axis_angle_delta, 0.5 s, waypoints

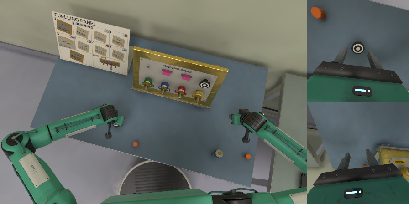R 447 -442 148, 32 -1 -95, 0 100 -1, 51. L 481 180 68, 0 0 -100, 33 94 0, 66. Base. Camera 239 -5 1324, 26 -2 -97, -8 -100 0

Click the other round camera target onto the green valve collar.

right position: 0.0 0.0 0.0
left position: 0.3 0.0 -3.9; rotation: 0.09 -0.99 -0.14 0.2
base: 0.0 0.0 0.0
